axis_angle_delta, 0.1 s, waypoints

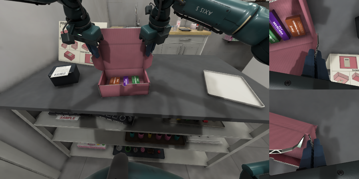R 561 -132 177, 40 7 -91, 43 -89 12, 2. L 569 107 177, 38 -8 -92, 48 87 13, 2. Camera 114 -11 331, 77 -10 -63, -12 -99 0

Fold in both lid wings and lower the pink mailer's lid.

right position: -0.4 1.5 -0.1; rotation: 0.27 -0.01 -0.96 27.4; gripper: 0.0
left position: -0.4 -1.4 -0.2; rotation: -0.27 -0.03 0.96 27.3; gripper: 0.0
